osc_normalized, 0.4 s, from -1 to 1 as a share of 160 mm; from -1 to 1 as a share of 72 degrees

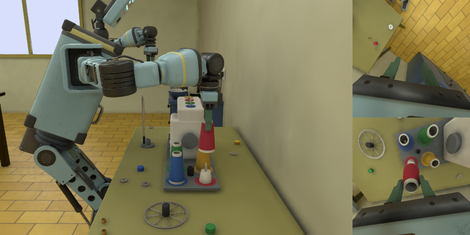R 444 -500 232, 0 0 -100, 26 97 0, 42. L 399 397 347, 0 0 -100, -21 98 0, 56. Base. Camera 106 -1376 517, 24 93 -27, 97 -25 0

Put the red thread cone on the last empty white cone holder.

[-0.002, -0.006, -0.232, 0.000, 0.003, -0.016, 0.42, 0.000, 0.000, 0.000, 0.000, 0.000, 0.000, -0.02, 0.000, 0.000, 0.000]
